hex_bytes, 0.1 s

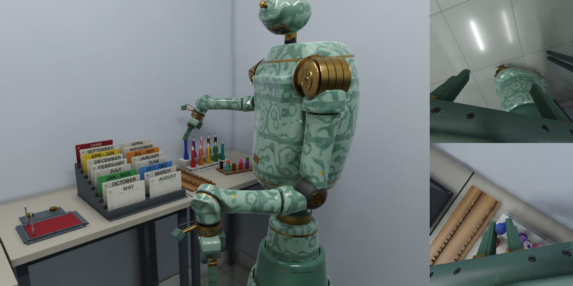R -159 359 1678, -49 87 3, 6 0 100, 17. L -21 547 792, 0 100 0, -18 0 98, 110. Base. Camera 1321, 0 23 97, 100 1 0

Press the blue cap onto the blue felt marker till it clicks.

80B7F97EB800800800FFF800800800800800800000800800800
